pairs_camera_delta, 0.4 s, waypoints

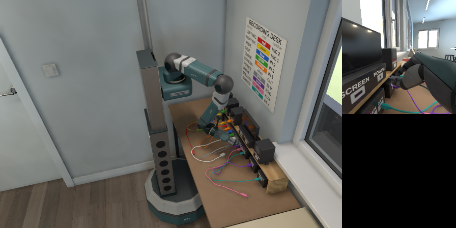R 389 173 1505, 85 49 18, 8 22 -97, 0, tips 14 36 124, 16 58 125, 7 45 63. Base. Camera 1219, -9 -79 -60

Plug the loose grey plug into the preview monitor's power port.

position x=+18 y=-5 z=+4 rotation rx=+1.8 ry=+0.2 rz=-2.8 thumb thumb_x=+5 thumb_y=+19 thumb_z=-7 index index_x=+3 index_y=-18 index_z=-7 middle middle_x=+0 middle_y=+0 middle_z=+0 | base forward=+0 left=+0 turn_left=+0.0
